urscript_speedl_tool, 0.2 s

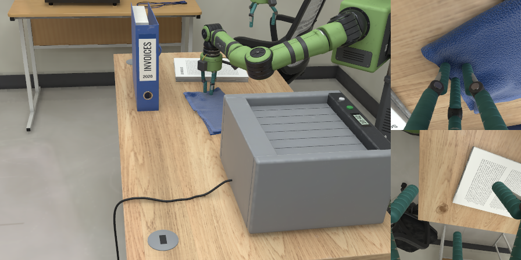R 275 613 2018, 0 100 0, -58 0 -81, 102. L 84 820 1815, 0 100 0, 34 0 -94, 21. Camera 839, 2 48 88, 100 -4 0

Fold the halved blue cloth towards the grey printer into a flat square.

speedl(in_tool([0.000, 0.000, 0.000, 0.00, 0.00, 0.00]), a=5) # right
rq_move(0) # right
speedl(in_tool([-0.002, 0.012, -0.002, 0.00, 0.00, 0.00]), a=5) # left
rq_move(228) # left
